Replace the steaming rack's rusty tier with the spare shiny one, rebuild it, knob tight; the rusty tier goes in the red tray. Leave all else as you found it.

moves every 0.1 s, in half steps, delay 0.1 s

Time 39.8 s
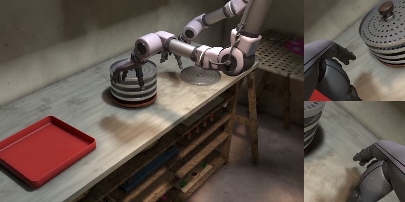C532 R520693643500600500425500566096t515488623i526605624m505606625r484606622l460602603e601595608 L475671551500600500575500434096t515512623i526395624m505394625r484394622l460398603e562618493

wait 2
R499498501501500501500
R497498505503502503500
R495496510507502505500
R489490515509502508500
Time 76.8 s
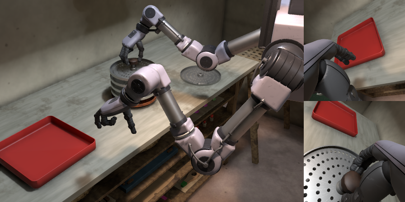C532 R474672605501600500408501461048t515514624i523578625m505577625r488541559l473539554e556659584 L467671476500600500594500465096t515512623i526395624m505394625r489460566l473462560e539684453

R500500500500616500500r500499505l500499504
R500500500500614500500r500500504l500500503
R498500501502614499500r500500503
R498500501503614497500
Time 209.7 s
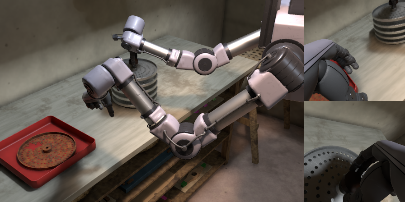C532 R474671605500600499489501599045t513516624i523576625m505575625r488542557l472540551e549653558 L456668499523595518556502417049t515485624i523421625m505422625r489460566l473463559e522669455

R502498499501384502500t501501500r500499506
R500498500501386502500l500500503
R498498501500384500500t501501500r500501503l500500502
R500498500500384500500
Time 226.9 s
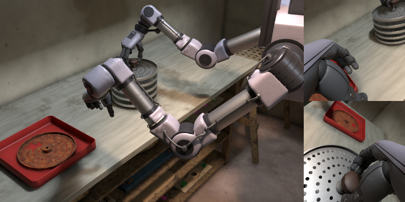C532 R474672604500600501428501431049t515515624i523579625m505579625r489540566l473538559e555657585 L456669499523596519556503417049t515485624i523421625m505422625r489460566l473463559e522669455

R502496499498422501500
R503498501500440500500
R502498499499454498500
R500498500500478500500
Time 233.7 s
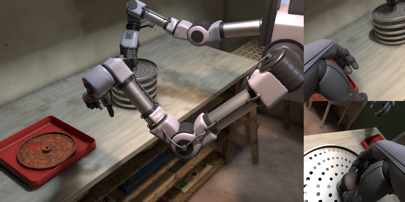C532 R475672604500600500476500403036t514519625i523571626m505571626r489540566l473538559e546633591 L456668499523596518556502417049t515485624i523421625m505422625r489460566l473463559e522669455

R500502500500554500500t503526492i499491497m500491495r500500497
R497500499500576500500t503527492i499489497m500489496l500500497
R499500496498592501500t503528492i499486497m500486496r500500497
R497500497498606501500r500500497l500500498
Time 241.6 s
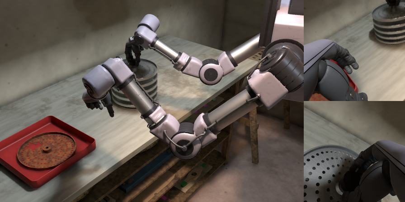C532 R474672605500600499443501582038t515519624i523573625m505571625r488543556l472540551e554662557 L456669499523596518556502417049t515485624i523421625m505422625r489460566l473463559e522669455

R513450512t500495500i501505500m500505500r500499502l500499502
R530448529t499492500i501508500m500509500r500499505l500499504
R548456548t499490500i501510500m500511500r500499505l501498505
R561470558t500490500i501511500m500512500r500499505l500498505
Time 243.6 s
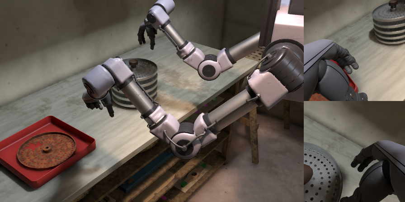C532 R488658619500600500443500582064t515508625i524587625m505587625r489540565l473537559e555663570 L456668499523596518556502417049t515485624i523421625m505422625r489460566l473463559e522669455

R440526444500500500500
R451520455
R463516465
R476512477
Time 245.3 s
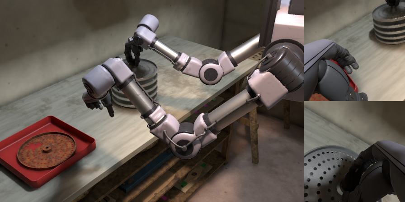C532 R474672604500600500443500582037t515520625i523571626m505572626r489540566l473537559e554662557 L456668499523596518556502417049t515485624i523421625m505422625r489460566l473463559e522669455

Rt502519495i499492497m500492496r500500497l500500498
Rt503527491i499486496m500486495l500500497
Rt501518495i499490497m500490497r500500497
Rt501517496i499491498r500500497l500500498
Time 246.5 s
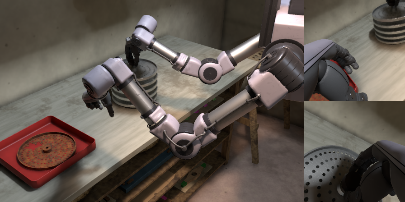C532 R474672604500600500452500588035t513521624i523570625m505572625r488541557l473539553e553661557 L456668499523596518556502417049t515485624i523421625m505422625r489460566l473463559e522669455

R501500502500520500500r500501499l500501499
R501500502500500500500t508526493r500501499l500501499
R500500500500492500500
hold
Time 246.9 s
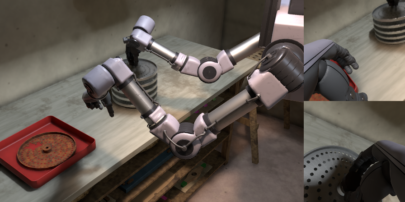C532 R474672605500600500458500591034t513521624i523570625m505571625r488543556l472540551e552659557 L456668499523596518556502417049t515485624i523421625m505422625r489460566l473463559e522669455

R500500500
hold
Rt506524493i499489497m500489496
Rt503511498i500495499m500495499
R500498500t500499500i500501500m500500501
Rm500501500
hold
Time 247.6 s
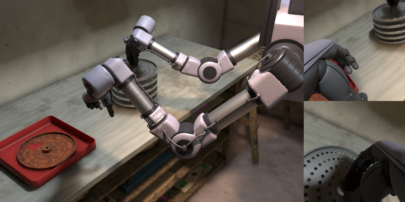C532 R474672605500600500458500591036t513520624i523571625m505571625r488543555l472540551e553660557 L456668499523596518556502417049t515485624i523421625m505422625r489460566l473463559e522669455

R500486500t501500500i500501500m500501499
R500466500t500499500i500502500m500502500
R511450511t500495500i501506500m500506500r500499502l500499501
R528448528t501492500i501509500m500509500r500499505l500499504
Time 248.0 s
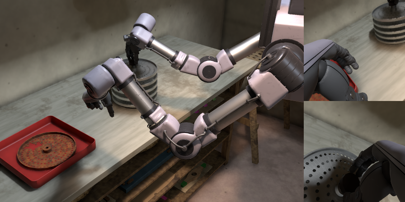C532 R474668605500600500458500591039t513519624i523573625m505573625r488543555l472540551e552658557 L456669499523596518556502417049t515485624i523421625m505422625r489460566l473463559e522669455

R548456546t501490500i501511500m500511500r500498508
R561468558t502490500i501511500m500511500r500498507l500499505
R566478560t501490500i501511500m500510500r500499505l500499505
R566478560m500507500r500500503
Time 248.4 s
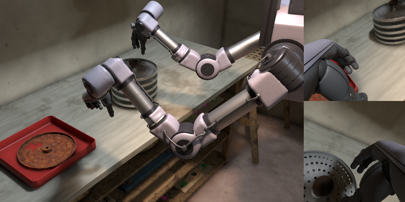C532 R483659614499600500458500591061t514509624i524584625m505585625r489540563l473539555e552659563 L456668499523596518556503417049t515485624i523421625m505422625r489460566l473463559e522669455

R557480555r500500502l500499503
R548484546
R537488535
R527492526
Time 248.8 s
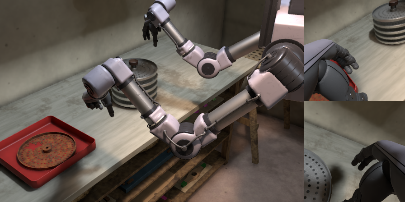C532 R495655626499600500458500591075t515502624i525592625m505592625r489540566l473537559e556662574 L456668499523595519556503417049t515485624i523421625m505422625r489460566l473463559e522669455

R514496514
R504498505
hold
hold
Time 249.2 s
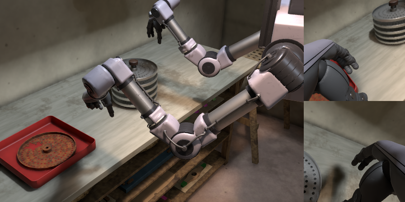C532 R499654630500600500458500591075t515502624i525592625m505592625r489540566l473537560e557663578 L456668499523596518556502417049t515485624i523421625m505422625r489460566l473463559e522669455

hold
hold
hold
hold
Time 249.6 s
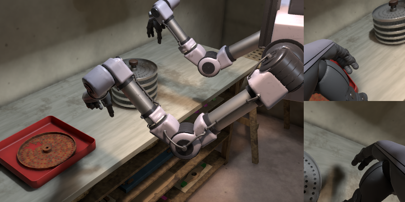C532 R499654630500600500458500591075t515502624i525592625m505592625r489540566l473537560e557663578 L456668499523596518556502417049t515485624i523421625m505422625r489460566l473463559e522669455

hold
hold
hold
hold
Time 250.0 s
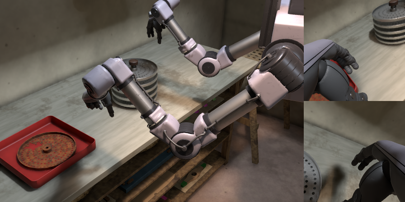C532 R499654630500600500458500591075t515502624i525592625m505592625r489540566l473537560e557663578 L456668499523596518556502417049t515485624i523421625m505422625r489460566l473463559e522669455

done
